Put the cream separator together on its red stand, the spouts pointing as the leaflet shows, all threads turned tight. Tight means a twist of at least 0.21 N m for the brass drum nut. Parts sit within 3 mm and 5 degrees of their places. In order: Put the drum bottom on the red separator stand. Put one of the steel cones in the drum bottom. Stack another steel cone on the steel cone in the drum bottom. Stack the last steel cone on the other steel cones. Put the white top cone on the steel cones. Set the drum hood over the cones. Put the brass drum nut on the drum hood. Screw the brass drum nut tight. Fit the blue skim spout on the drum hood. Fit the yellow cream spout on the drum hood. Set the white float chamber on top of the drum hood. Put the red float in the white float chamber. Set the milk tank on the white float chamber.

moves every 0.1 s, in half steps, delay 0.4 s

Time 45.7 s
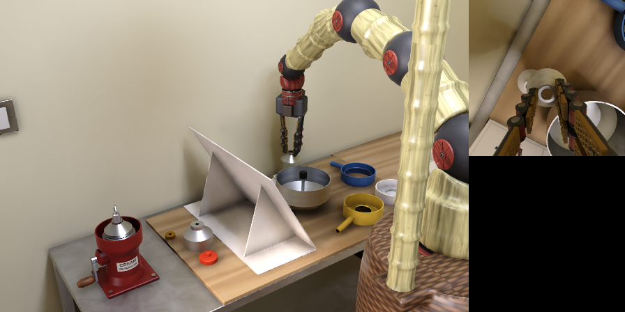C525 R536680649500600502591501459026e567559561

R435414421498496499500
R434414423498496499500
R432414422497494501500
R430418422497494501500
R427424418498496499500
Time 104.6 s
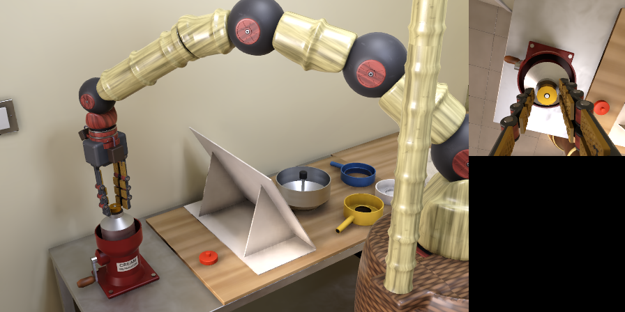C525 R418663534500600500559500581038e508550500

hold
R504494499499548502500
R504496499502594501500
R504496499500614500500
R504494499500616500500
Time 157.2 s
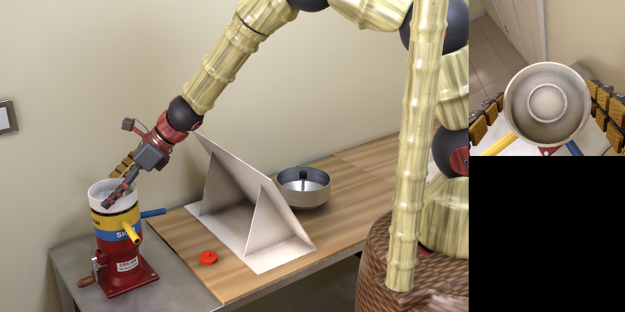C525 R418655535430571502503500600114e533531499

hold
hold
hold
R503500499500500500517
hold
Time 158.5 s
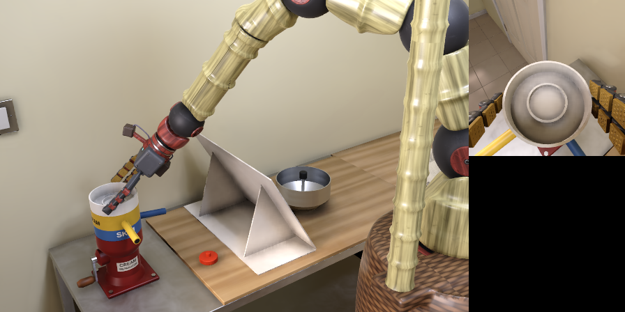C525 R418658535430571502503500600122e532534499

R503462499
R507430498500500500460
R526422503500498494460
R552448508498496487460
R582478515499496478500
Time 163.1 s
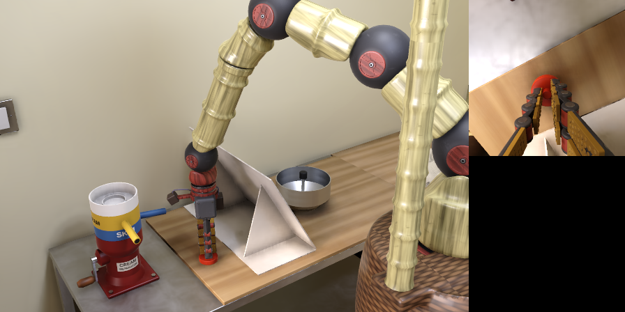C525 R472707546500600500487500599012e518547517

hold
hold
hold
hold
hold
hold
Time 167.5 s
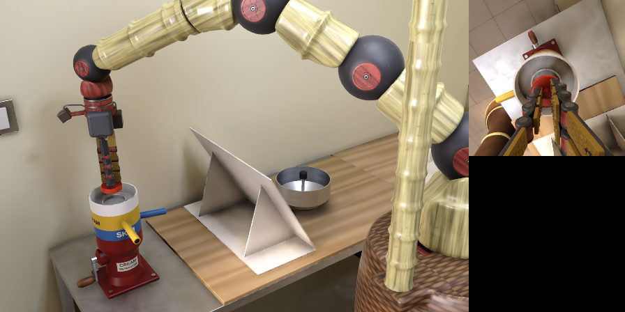C525 R418645535500600500485500599011e511540499

R505510498
hold
hold
R503496499
hold
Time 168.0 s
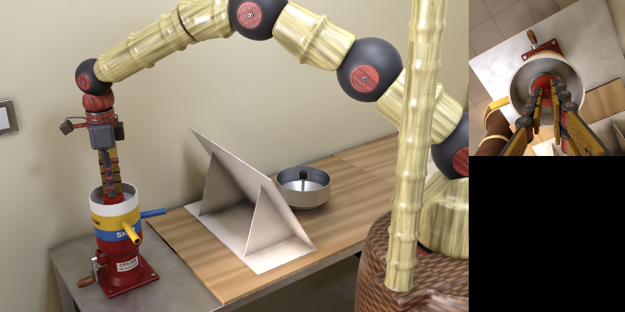C525 R417652535500600500485500599011e510543500

hold
hold
R504498499
R504500499
R504502499500500500511
hold
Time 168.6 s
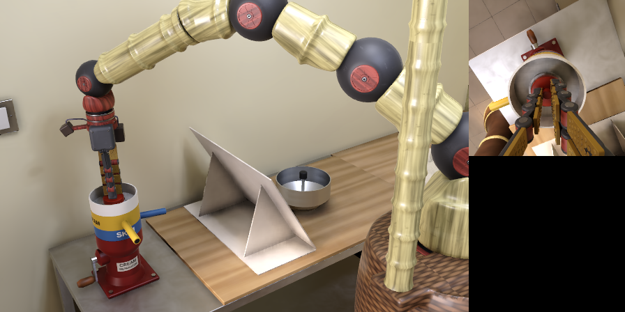C525 R418653534500600500485500599011e509543500

hold
hold
hold
hold
hold
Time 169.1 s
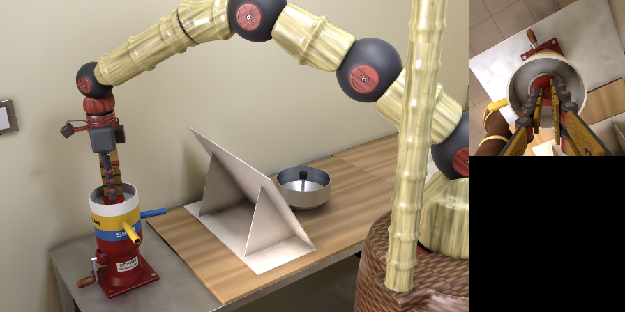C525 R418654535501600500485500599011e509543500

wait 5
R505492498
hold
hold
R505496498
hold
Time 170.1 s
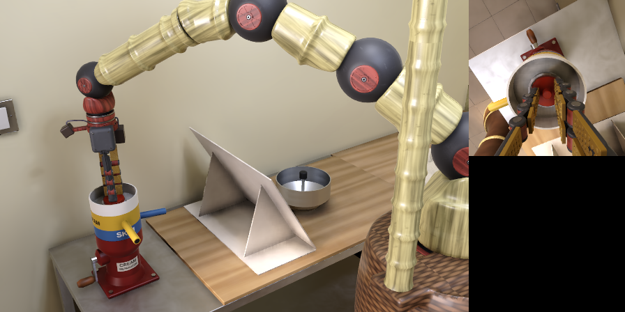C525 R418654535500600500485500599023e509543500

R504494499500500500527
R506474500
R510448502501502503500
R531440513500506506500
R561454531498510510500
R589470549498512512500
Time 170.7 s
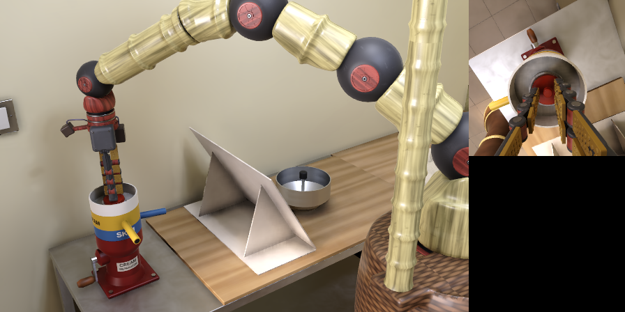C525 R418653534501600500485501599023e509543500

R606476560499514515500
R614480562499516515500
R615480563501518515500
R614480562500520517500
R614478560500522517500
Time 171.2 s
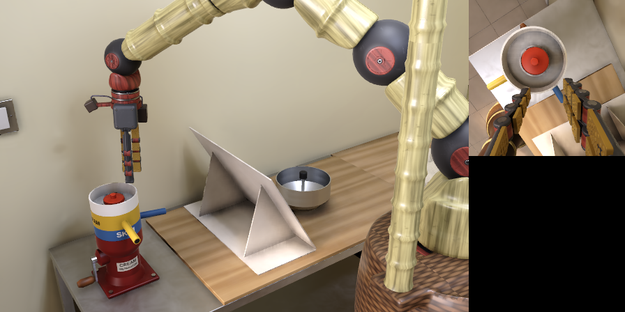C525 R432643542493600499493500600050e521529501

R614476562502522518500
R614476562504522518500
R614480562504522518500
R613482564504522518500
R615494565506522519500
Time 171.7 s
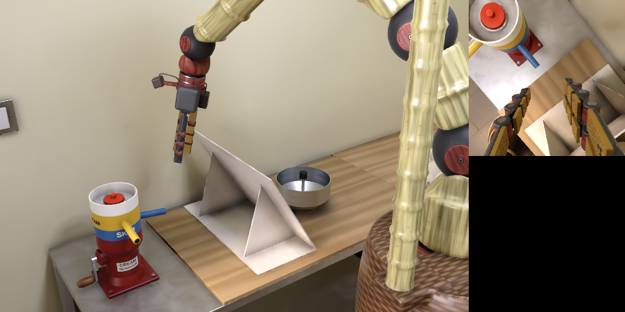C525 R461638559476597502511500599050e545512505

R615506563508524520500
R612522562508524520500
R608536560508522518500
R603552556509522516500
R595560554509522516500
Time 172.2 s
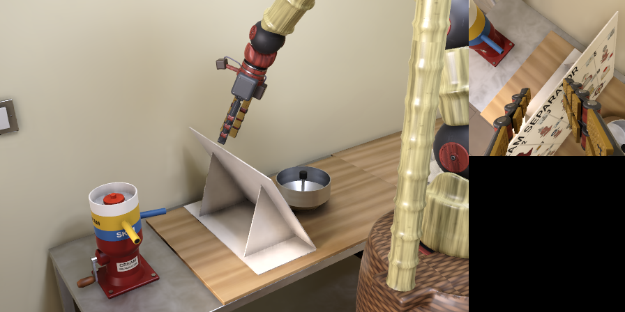C525 R491635577460591512530500595050e566503505

R592568550510520514500
R592574550510518514500
R592576550510518514500
R592576552510518512500
R589570549511516510500
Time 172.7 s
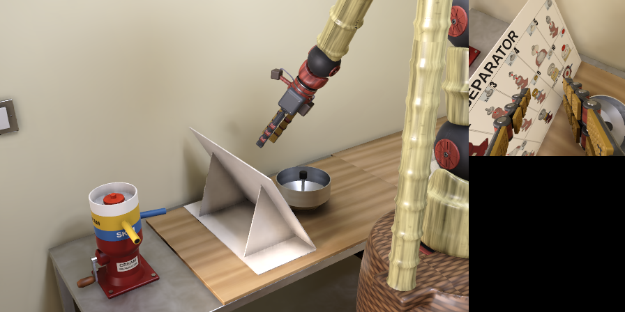C525 R517648592450582527549501587050e578509511

R582564544510514508500
R567552537506510506500
R551540529505508504500
R529522519
R511508506502502501500
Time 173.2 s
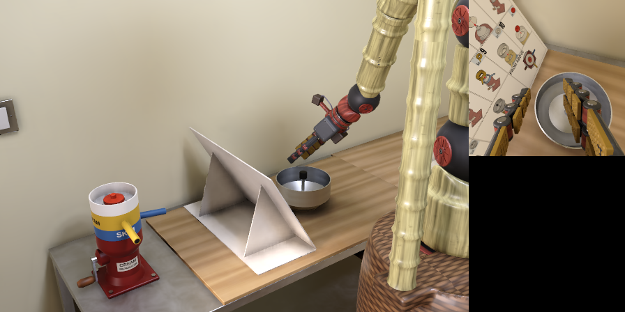C525 R541668606446573541561501579050e589528520

hold
hold
R497496497
hold
R497498497
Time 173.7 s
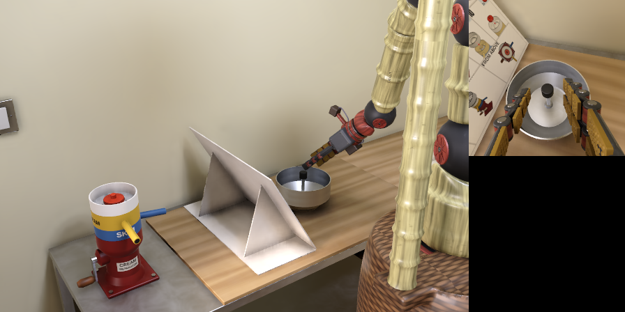C525 R551676612446571545565501576050e594537526

R494498498
hold
hold
Re492470559
Re492470559
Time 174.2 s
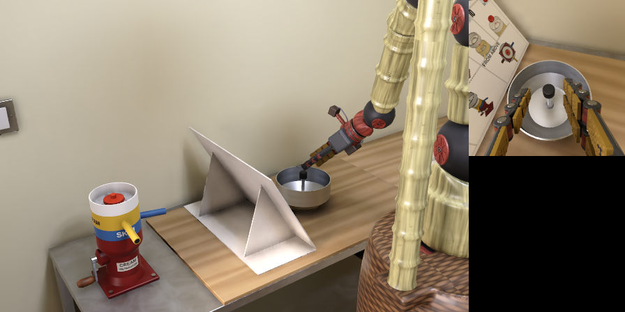C525 R550676611446571546565500576050e594537526

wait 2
R495516507
R490534516
R485548518
R483544517
R487532512
R491518507
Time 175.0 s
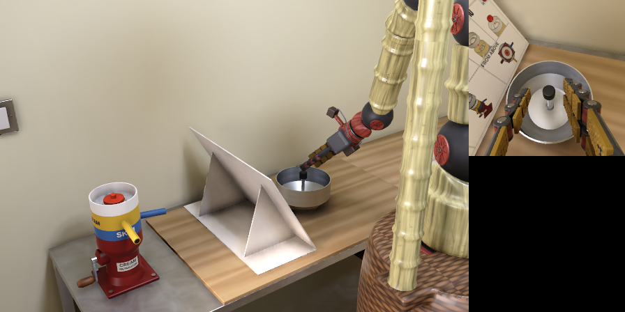C525 R549678613446571546565500576050e593538527

R496508501
R496504499
hold
hold
hold
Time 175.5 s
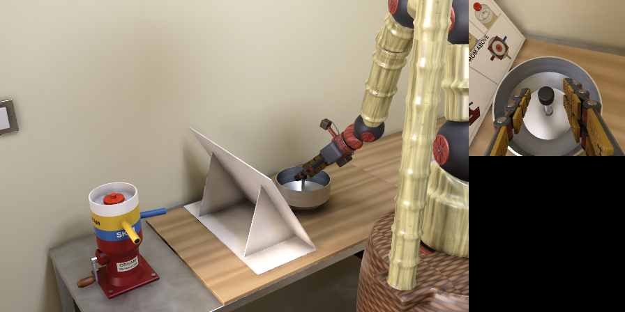C525 R546688617446571545564500577050e591548533

R501496498500500500460
R501496498500500500460
R501498498500500500460
R501498498
R501496498500500500460
R501496498500500500463
hold
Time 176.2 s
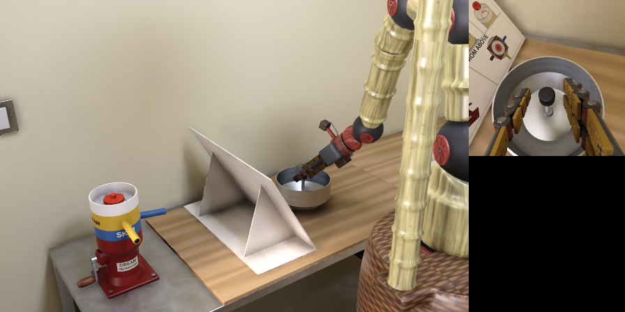C525 R545688617446571546565500576049e590549533

hold
hold
hold
hold
hold
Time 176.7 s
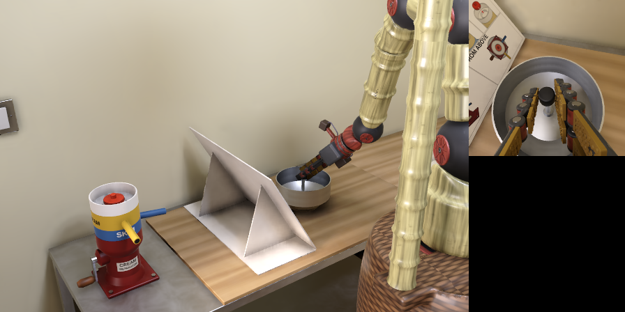C525 R545689617446571545564500576023e590549533

hold
hold
R503498497
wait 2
R503498499
hold
R501492498
R499468497
R492438497503498499500
R477408494503494499500
R456392486500492500500
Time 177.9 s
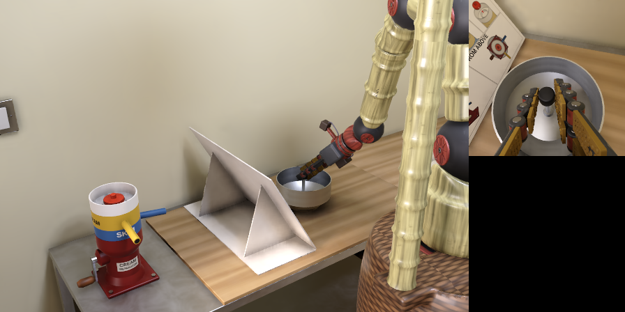C525 R546689617446571545564500577023e591549533

R438384484500490500500
R428384482502488501500
R426384482501484503500
R428382481499484502500
R432380482499484502500
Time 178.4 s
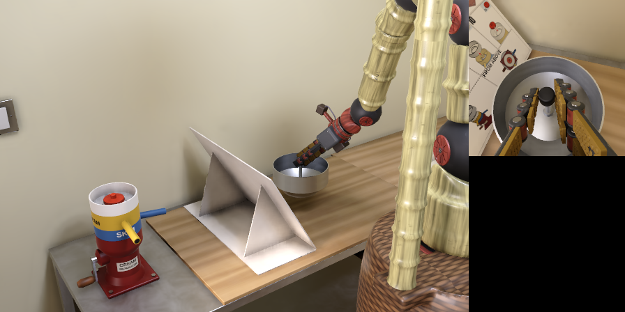C525 R541673615445571544562500578023e589536527

R432378482501482503500
R430380481501482503500
R426382480501480503500
R418394475500480500500
R405408468500480500500
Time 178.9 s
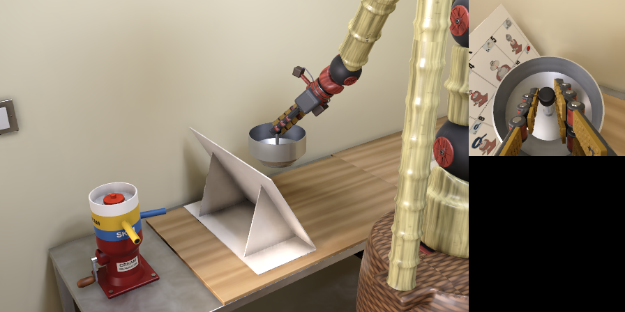C525 R523644610441571537553500585023e585517516

R393434459501480503500
R385458454501480503500
R380482448499480502500
R381496446499482502500
R381504446501482503500
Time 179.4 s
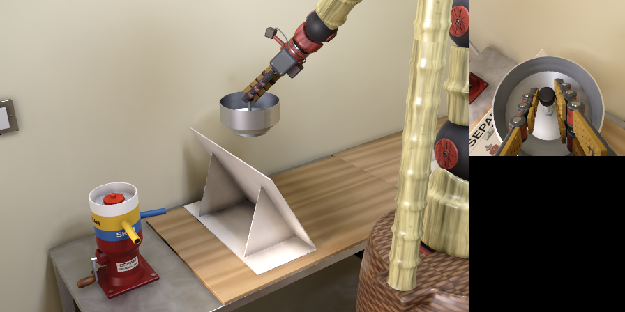C525 R502617604436572527538500593023e581506508

R382506445501482503500
R383508447499484502500
R383512447499484502500
R385518448501486503500
R387524448501486503500
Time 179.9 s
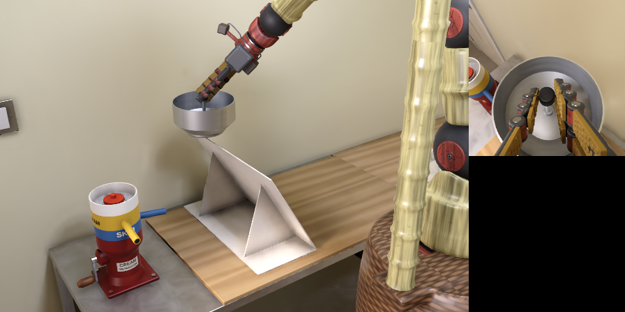C525 R470614591432572516522499598023e569507508

R394526451501488503500
R406526455499490502500
R426520465
R446512474499496502500
R471502485
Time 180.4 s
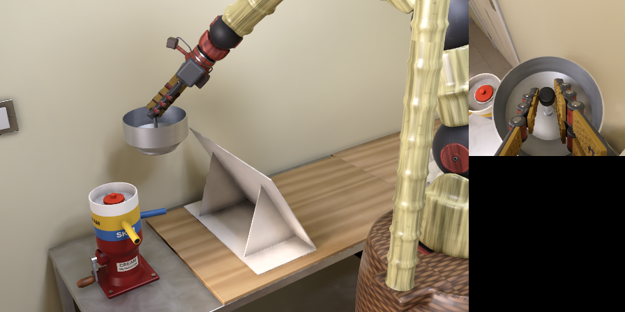C525 R439619578430572506508499600023e552515510

hold
R504494499501500503500
hold
R504496499
R503494497
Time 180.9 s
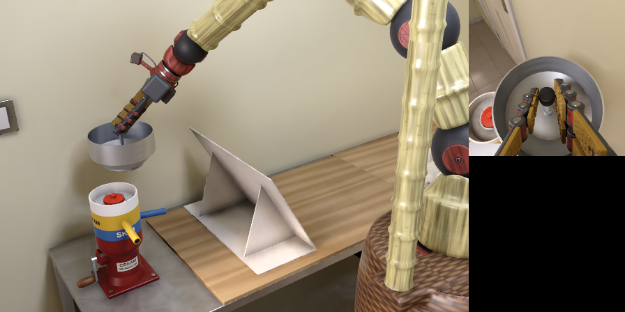C525 R420625569430572502502500600023e541522511

R504494478
R504494455
R502492430
R502494418
R502496407498500499500
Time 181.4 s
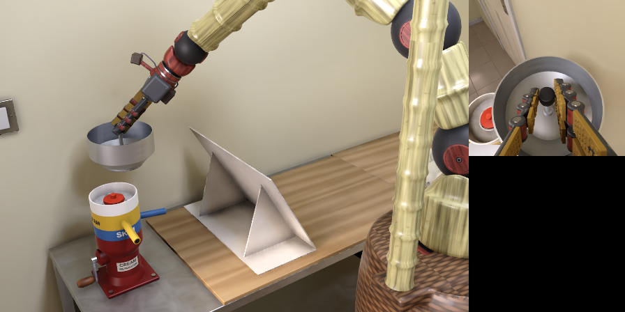C525 R420625569430571502502500600023e541523511

R502498407
R501498415
R502500429
R504504448
R504506465
